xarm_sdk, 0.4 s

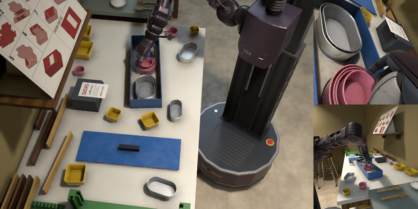R 317 -416 60, 0 -1 -100, 99 -10 0, 44, tips 13 1 105, 12 77 105, 6 38 53, -9 36 47, -18 35 43. Base. Camera 1166 309 1196, -48 -37 -79, -62 79 0
arm.set_servo_cartesian([316.6, -415.8, 60.5, 180.0, 0.7, 84.1])
arm.set_gripper_position(468)
arm.move_thumb(12.8, 0.7, 104.5)
arm.move_index(12.4, 77.2, 105.5)
arm.move_middle(5.5, 38.1, 52.8)
arm.move_ring(-8.6, 36.1, 47.2)
arm.move_little(-18.3, 34.8, 43.2)
base.move(0.0, 0.0, 0.0)

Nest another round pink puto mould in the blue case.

arm.set_servo_cartesian([316.5, -415.5, 63.0, 180.0, 0.7, 84.1])
arm.set_gripper_position(616)
arm.move_thumb(12.7, -9.5, 103.6)
arm.move_index(12.4, 87.9, 104.5)
arm.move_middle(5.5, 36.4, 59.2)
arm.move_ring(-8.6, 34.3, 51.4)
arm.move_little(-18.3, 32.8, 48.2)
base.move(0.0, -0.1, 0.0)
